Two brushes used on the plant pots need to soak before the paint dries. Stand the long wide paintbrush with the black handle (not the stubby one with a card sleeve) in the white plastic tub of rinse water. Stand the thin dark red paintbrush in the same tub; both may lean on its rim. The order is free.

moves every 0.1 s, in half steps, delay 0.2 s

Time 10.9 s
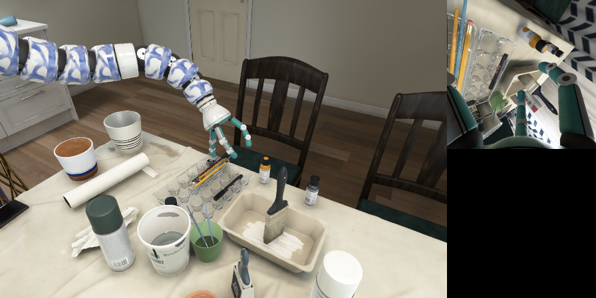C536 R507625424553572456556431455109t500388626i533519651m467519651e405565441

Ri494497497m506497497
hold
R498500500i496498497m504498497
R504516499500498498500
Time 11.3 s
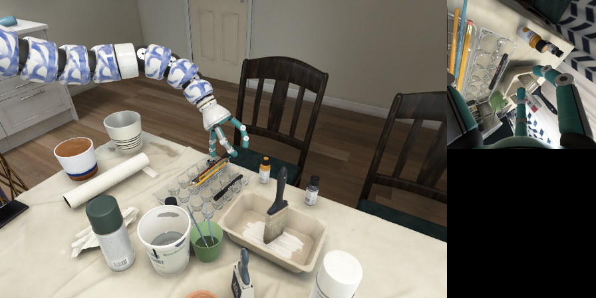C536 R507625424553572456556431455097t500388626i525514648m475515648e405565441

R507532496500494498500m501499499
R507532496
R501520498
hold
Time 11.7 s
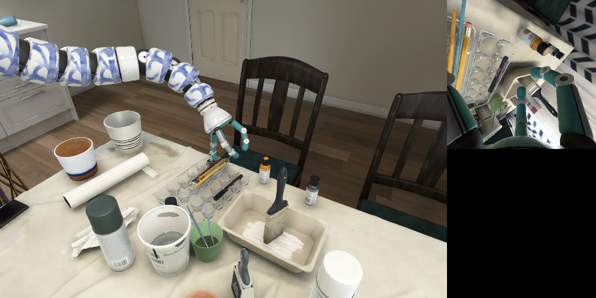C536 R508629424555572457557430456094t500388626i523513646m477513646e406566439

R497502503
R502500508
R508498515
R513498519
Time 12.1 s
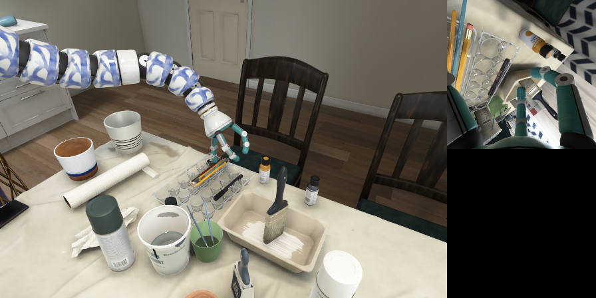C536 R508630424555572458557431456093t500388626i523513646m477513646e406567438

R514498521
R514498521
R513496517
R509496512
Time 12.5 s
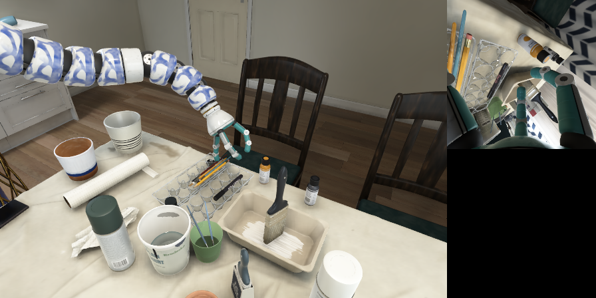C536 R511631427555572458557431456094t500388626i523513646m477513646e409565439

R503494505
R499490502
R499482502
R505476513
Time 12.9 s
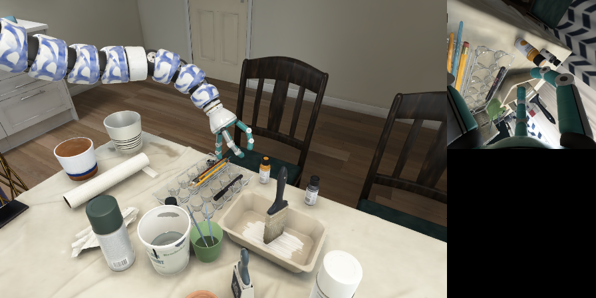C536 R512630429555572458557431456094t500388626i523513646m477513646e411564440

R515470527
R520466548
R517466560e533458527
R509470562e528458528
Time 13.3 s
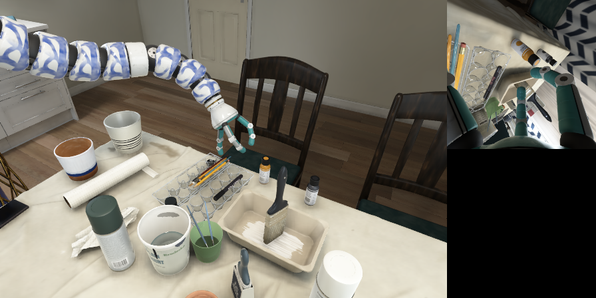C536 R514626432555572458557430456094t500388626i523513646m477513646e413561442

R505474552
R501482535
hold
hold
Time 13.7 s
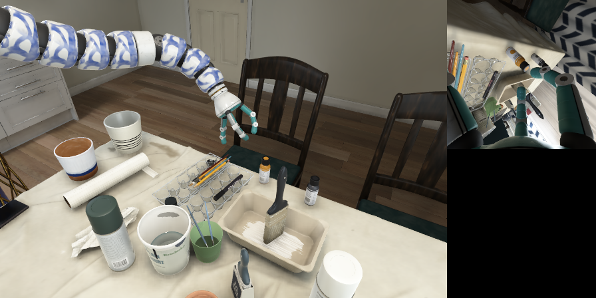C536 R516622441555572457557430456094t500388626i523513646m477513646e417555446

hold
R491504480
R483510457500502500500
R476514438
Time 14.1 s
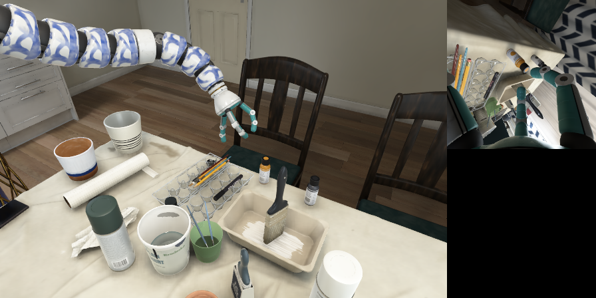C536 R516622441555572458557431456094t500388626i523513646m477513646e417555446

R475514432500504498500
R474512430
R471520433500504498500
R478526446
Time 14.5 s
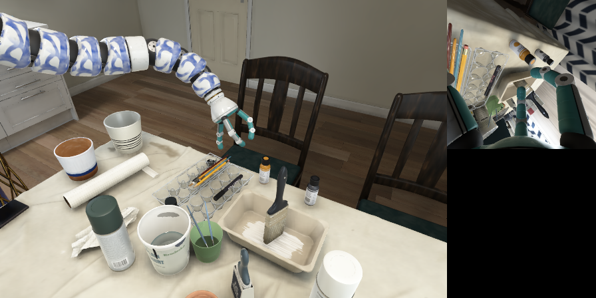C536 R512624430554572457556431455094t500388626i523513646m477513646e410561442

R486534462
R491532482
R494520493
hold
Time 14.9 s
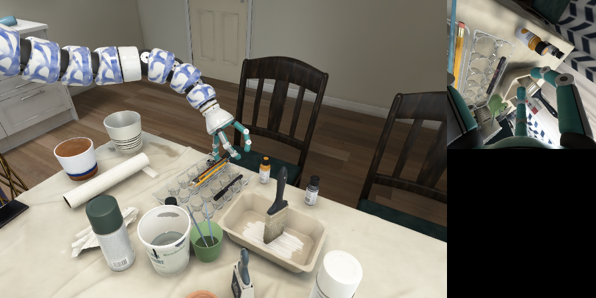C536 R509630422554572457555430454094t500388626i523513646m477513646e407566438

R497502503
R502500508
R507500513
R513500519
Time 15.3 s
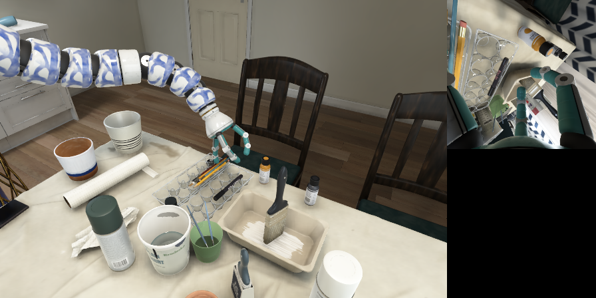C536 R509631422554572457556431454093t500389627i523513646m477513646e407566438

R516498521t500499499
R516498521
R515498519t500498499
hold
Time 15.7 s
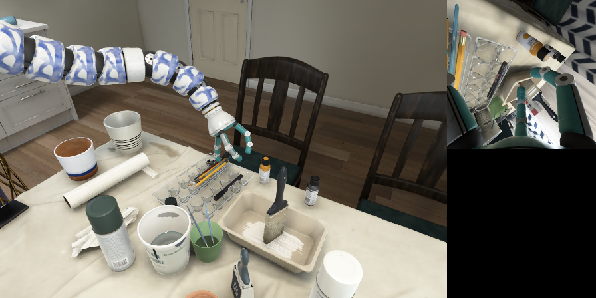C536 R511631425554572457556431454094t500388626i523513646m477513646e411564438

R502498508t500500499
R499492504t500497497
R499484504t500497498
R508474515t500497498
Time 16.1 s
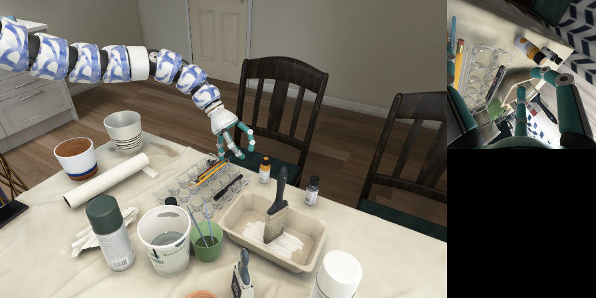C536 R513630427554572457556431454091t500392630i523513646m477513646e413563439

R515470527t500496497
R520466547t500495496
R519466559t500495495
R513466561
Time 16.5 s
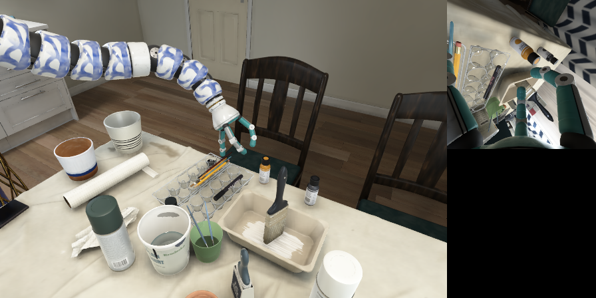C536 R515626431554572456556430454095t500385625i523513646m477513646e415560441

R507472552
R500486533t500498498
hold
Rt500499499
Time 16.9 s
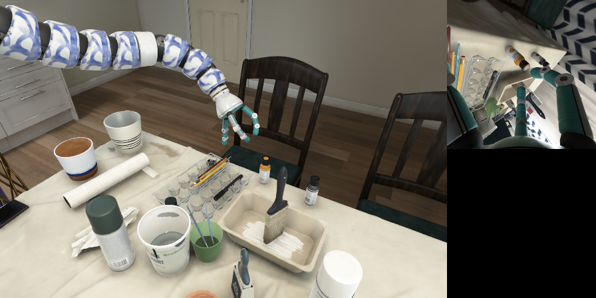C536 R517622439554572456555430454097t500383622i523513646m477513646e418556446

Rt500501501
hold
Rt500514513
Rt500521517
Rt500524517
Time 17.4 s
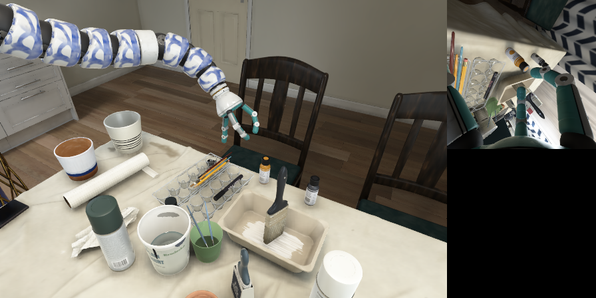C536 R517622440554572456555430454097t500383623i523513646m477513646e419555446

Rt500523513
Rt500524511
Rt500525508
Rt500526506
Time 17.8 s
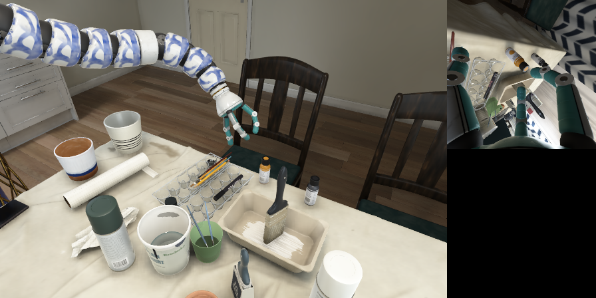C536 R517622440554572456555430454077t500413644i523513646m477513646e419555446

Rt500526504
Rt500526501
Rt500524499
Rt500518497
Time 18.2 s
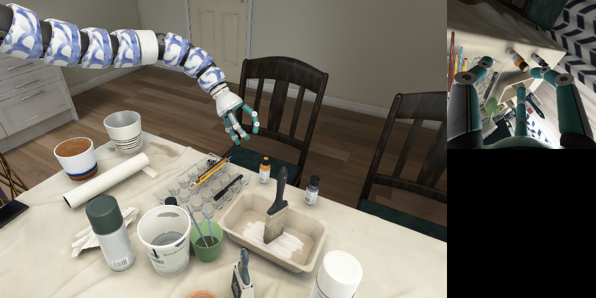C536 R517622440554572456555430454055t500446652i523513646m477513646e419555446

Rt500514496
Rt500509496
hold
R495500503t500493496i509505496m491505496
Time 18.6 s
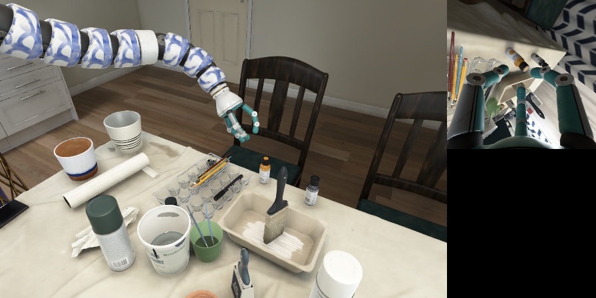C536 R517622440554572456555430454039t500470648i523513646m477513646e419555446

R483518513500500502500t500494492i505503486m495503486
R467536523t500497487e490510509
R454554532501498504500t500502489i498499491m503499491e482514509
R449560535t500505494i493496498m507496498
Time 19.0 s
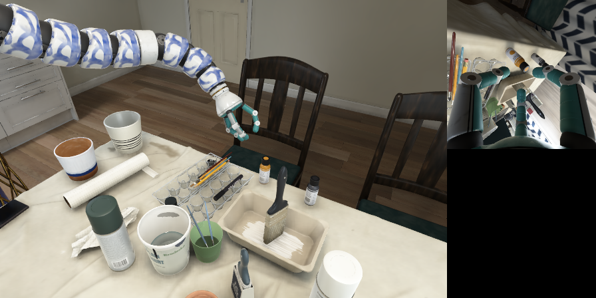C536 R516623441554572457556431454046t500467641i526515638m473515638e418556447

R445564536503498503500i495497500m505497500
R445566536t500503499i496497500m504497500
R450564531t500506500i496498500m504498500
R461560526502500501500t500504500i499499500m502499500
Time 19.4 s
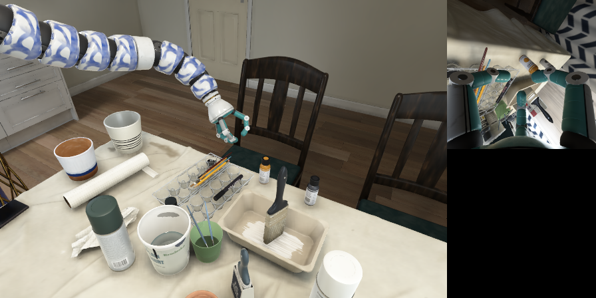C536 R509632446553573457557432454036t500472633i522513633m478513633e414559448

R479550514502500501500t500505498i495498497m505498497
R496542501t500503500i498499500m502499500
R507536494t500502498i495497497m505497497
R511528493t500501501i500500501m500500501
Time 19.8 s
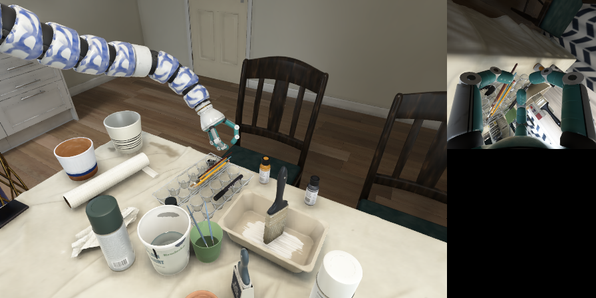C536 R502644450553574458558433454026t500478632i518510632m482510632e414562450

R505520495t500502499i496498498m504498498
Rt500500501i502501502m498501502
hold
hold
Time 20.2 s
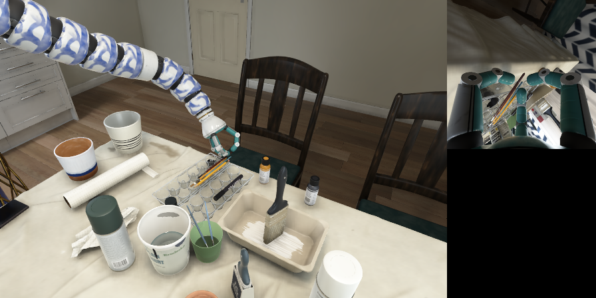C536 R503650449553574458558433454021t500480632i515509631m485509631e418561449

R500498500t500505500i496498500m504498500
Rt500505500
Rt500505500m504497500
Rt500504500i496497500m504497500
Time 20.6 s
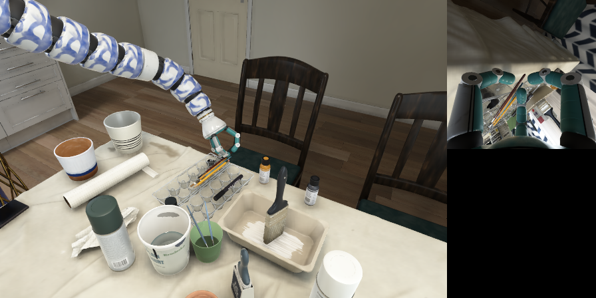C536 R503650449552574459558433454020t500482632i515509633m485509633e419561449

Rt500504500i496498500m504497500
Rt500504500i496498500m504498500
Rt500504500i496498500m505498500
Rt500504500i496497500m505498500
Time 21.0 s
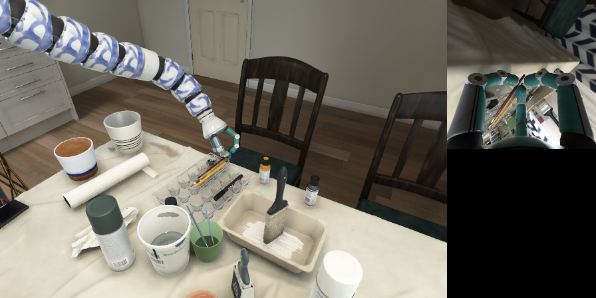C536 R504650449552574459558433454010t500487632i511506632m489506633e419561449

Rt500499500i496497500m505497500
Ri495497499
Rt500503498i498498497m502498497
Rt500506497i496498495m504497495
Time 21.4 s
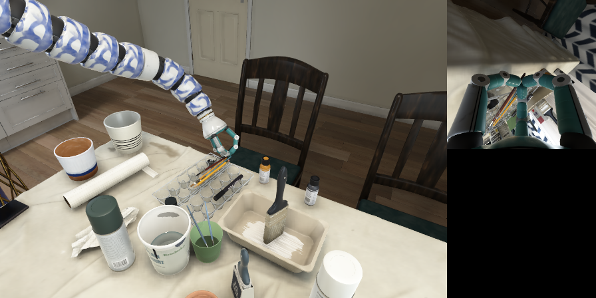C536 R504650449552574459558433454002t500489633i507505634m494504634e419561449

R498496500
R496486501
R498474500e491498496
R498462500
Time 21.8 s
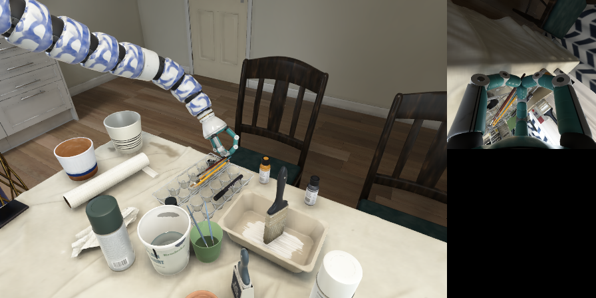C536 R504650449552574459558433454002t500490633i507505633m494505633e419561449

R498456500
R494454501
R498452500
R498466500
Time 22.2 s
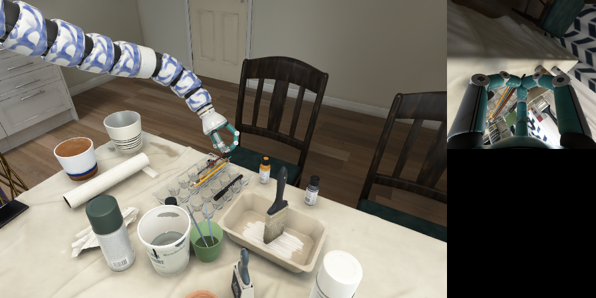C536 R503644449552575459558434453001t500490632i507505632m494505633e414561448

R498482500498500500500
R498494500
hold
hold
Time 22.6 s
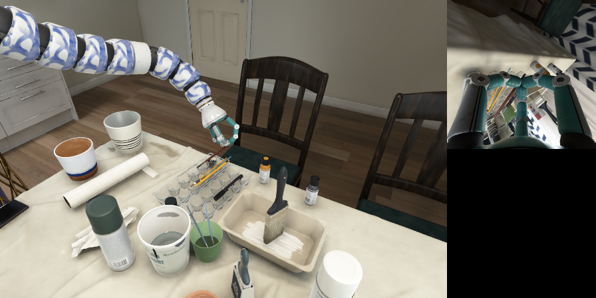C536 R503638449552575459558434453001t500490632i507505632m494505633e412561449

R498470490502504493500
R499442478505510488500
R498422457510518481500
R500418442514524474500
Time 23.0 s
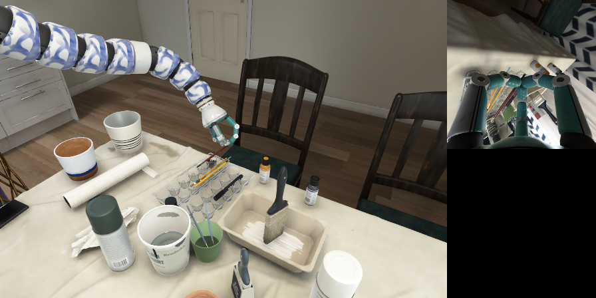C536 R504636449553574459557433453001t500490632i507505632m494505633e409561449

R498422435515528469500
R499422430515530467500
R499420430515530467500e461504493
R499422430515530467500
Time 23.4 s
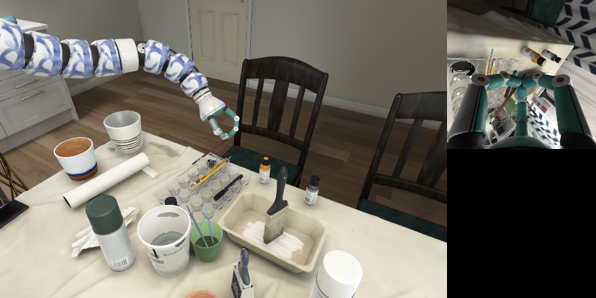C536 R504623439557571458541431440001t500490632i507505632m494505633e400564448

R501420430515530467500
R501420430515530467500
R499422430516530467500
R499422430516530467500
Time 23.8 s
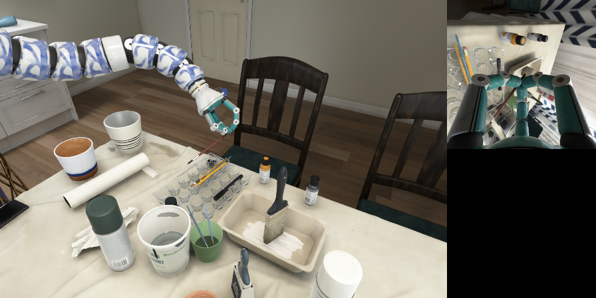C536 R504611428561565455520432429001t500490632i507505632m494505633e395563447

R496424427516530467500
R493426421515532467500
R482436414515532469500
R474444405515530469500e482504476
